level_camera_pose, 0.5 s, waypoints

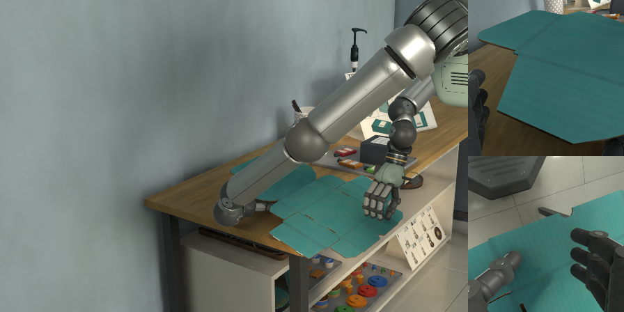R 393 713 1550, -28 93 -25, -70 -38 -60, 55, tips 0 -37 145, 23 35 147, 0 35 147, -23 35 147. L 16 689 1631, 26 25 93, 93 21 -31, 126, tips 0 76 145, 23 -74 147, 0 -74 147, -23 -74 147. Base. Camera 1473, -1 32 95, 100 4 0
R598678638472593475430462440055t500500500i500500500m500500500r500500500 L504672658526525593593521469126t500500500i500500500m500500500r500500500 B500500500

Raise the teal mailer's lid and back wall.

R598665638472593475430462440055t500499500 L505672659526525593593521469126
